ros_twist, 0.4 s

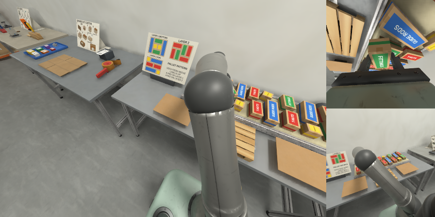R 601 127 107, 26 -43 -87, 85 52 0, 55. Base. Camera -2 188 550, 55 32 -78, 50 -86 0

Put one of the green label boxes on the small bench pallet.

twist: {linear: {x: -0.135, y: -0.125, z: -0.027}, angular: {x: -0.01, y: -0.01, z: -0.74}}
gripper: {position: 0.046}
cmd_vel: {linear: {x: 0.000, y: 0.000}, angular: {z: 0.000}}
